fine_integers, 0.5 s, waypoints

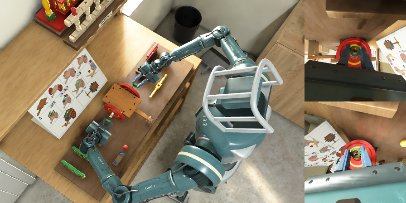R 527 -92 89, 37 72 -59, -84 -1 -54, 26. L 524 176 84, 11 -80 -59, 98 -2 22, 27. Base. Camera 140 535 1547, 16 -37 -92, -84 -54 7
52672,-9194,8904,-17441,13539,2060,2644,52400,17615,8424,17125,14995,-6340,2666,0,0,0

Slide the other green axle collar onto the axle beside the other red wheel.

52682,-9039,8965,-17493,13520,2067,0,52630,17263,8583,16804,15057,-6574,58,-7,0,-1
